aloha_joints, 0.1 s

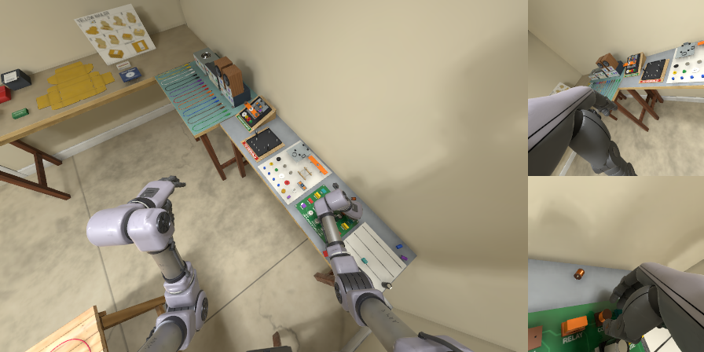R joints 8 6 66 -34 -84 108, 404 -440 63, -1 -6 -100, -22 -97 6, 25, tips 15 27 124, 22 67 125, 5 67 125, -11 40 65, -27 37 59. L joints 8 -1 139 2 -106 -9, 428 265 373, 7 6 -100, -99 15 -6, 96, tips 15 12 123, 26 -105 124, 5 -106 125, -16 -106 122, -40 -102 103. Torso joints 738. Base. Head -6 64. Camera 221 -6 930, 43 -4 -90, -10 -100 0
[0.137, -0.016, 2.422, 0.031, -1.857, -0.160, 1.00, 0.015, 0.012, 0.123, 0.026, -0.105, 0.124, 0.005, -0.106, 0.125, -0.016, -0.106, 0.122, -0.040, -0.102, 0.103, 0.135, 0.104, 1.157, -0.595, -1.472, 1.885, 0.27, 0.015, 0.027, 0.124, 0.022, 0.067, 0.125, 0.005, 0.067, 0.125, -0.011, 0.040, 0.065, -0.027, 0.037, 0.059, 0.738, 0.000, 0.000, 0.000, -0.099, 1.122]

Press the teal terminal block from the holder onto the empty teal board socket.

[0.136, -0.017, 2.423, 0.030, -1.857, -0.161, 1.00, 0.015, 0.012, 0.123, 0.026, -0.105, 0.124, 0.005, -0.106, 0.125, -0.016, -0.106, 0.122, -0.040, -0.102, 0.103, 0.049, 0.124, 1.323, -0.573, -1.494, 1.789, 0.26, 0.015, 0.027, 0.125, 0.022, 0.067, 0.125, 0.005, 0.067, 0.125, -0.012, 0.041, 0.065, -0.027, 0.037, 0.059, 0.738, 0.000, 0.000, 0.000, -0.099, 1.122]
